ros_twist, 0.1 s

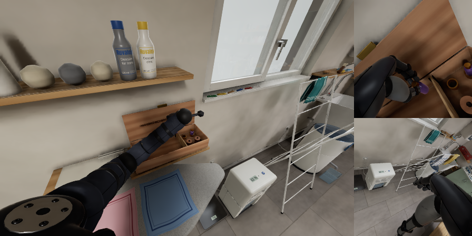R 335 -511 1442, 0 0 -100, 100 0 0, 96, tips 15 -12 123, 21 106 124, 4 106 125, -13 107 122, -28 104 102. L 642 294 1126, 15 16 -98, -67 -71 -22, 8, tips 15 -35 125, 24 -57 125, 6 -58 126, -10 -43 56, -22 -42 51. Base. Head 26 34. Camera 130 38 1581, 74 36 -56, 44 -90 0

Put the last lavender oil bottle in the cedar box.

right_twist: {linear: {x: 0.000, y: 0.000, z: 0.000}, angular: {x: 0.00, y: 0.00, z: 0.00}}
right_gripper: {position: 0.096}
right_thumb: {thumb_x: 0.000, thumb_y: 0.000, thumb_z: 0.000}
right_index: {index_x: 0.000, index_y: 0.000, index_z: 0.000}
right_middle: {middle_x: 0.000, middle_y: 0.000, middle_z: 0.000}
right_ring: {ring_x: 0.000, ring_y: 0.000, ring_z: 0.000}
right_little: {little_x: 0.000, little_y: 0.000, little_z: 0.000}
left_twist: {linear: {x: 0.129, y: -0.070, z: -0.015}, angular: {x: -0.04, y: 0.04, z: 0.00}}
left_gripper: {position: 0.000}
left_thumb: {thumb_x: 0.000, thumb_y: 0.000, thumb_z: 0.000}
left_index: {index_x: 0.000, index_y: 0.000, index_z: 0.000}
left_middle: {middle_x: 0.000, middle_y: 0.000, middle_z: 0.000}
left_ring: {ring_x: 0.000, ring_y: 0.000, ring_z: 0.000}
left_little: {little_x: 0.000, little_y: 0.000, little_z: 0.000}
cmd_vel: {linear: {x: 0.000, y: 0.000}, angular: {z: 0.00}}
head: {pan: 0.00, tilt: 0.00}
